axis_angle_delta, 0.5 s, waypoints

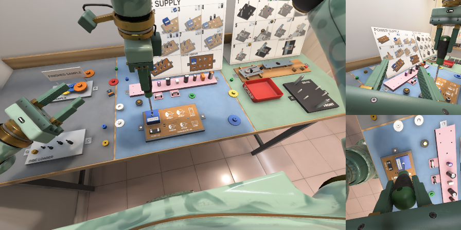R 440 2 212, 1 6 -100, 100 -2 1, 33. L 453 201 189, 62 -78 9, -76 -63 -15, 55. Base. Head -12 58. Camera 165 -15 462, 52 -11 -85, -21 -98 0

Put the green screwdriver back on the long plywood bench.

right position: 0.1 0.0 0.6; rotation: -0.01 0.01 -1.00 44.3; gripper: 0.0
left position: 0.1 0.0 0.0; rotation: -0.90 0.44 -0.03 0.6
base: 0.0 0.0 0.0
